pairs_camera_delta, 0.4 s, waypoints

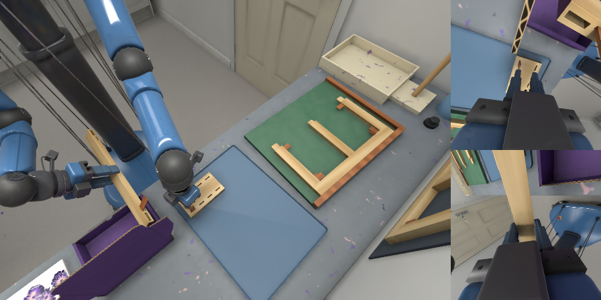R -344 76 698, 57 -6 82, -51 76 41, 36. L -121 148 682, -6 50 86, -78 -57 27, 22. Base. Camera 776, -4 -50 -86

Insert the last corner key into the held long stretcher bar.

R: position x=+0 y=+0 z=-1 rotation rx=+0.0 ry=+0.0 rz=+0.0 grip=-10 | L: position x=+13 y=+25 z=+34 rotation rx=+0.0 ry=+9.3 rz=+4.8 | base forward=+0 left=+0 turn_left=+0.0
